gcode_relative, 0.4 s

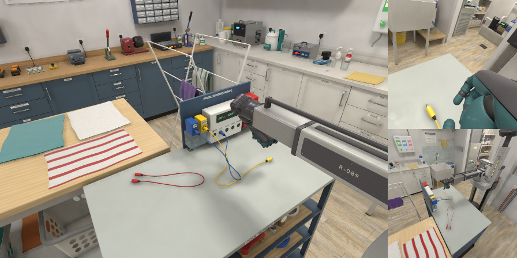R 643 -104 120, 24 -22 -95, -89 -45 -12, 11, tips 17 27 104, 17 69 106, 6 36 87, -9 31 78, -18 32 70. Base. Camera 87 557 708, 74 -41 -53, -51 -86 -4

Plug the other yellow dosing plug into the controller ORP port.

G91 G1 X-6.5 Y-16.0 Z-74.2 A-0.6 B4.7 C-16.4 S10.5
